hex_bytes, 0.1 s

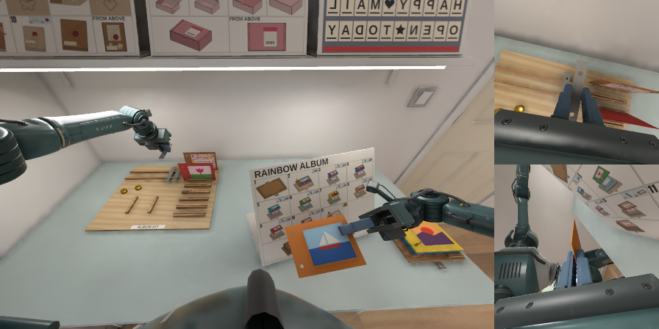R 233 371 208, -96 23 -17, 15 91 38, 4. L -349 392 587, 0 88 48, 100 -1 2, 18. Base. Head 4 39. Camera 557, 0 63 78, 100 0 0

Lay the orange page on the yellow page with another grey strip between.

800800800800800800FFF800800800800800800EC080675E801800800
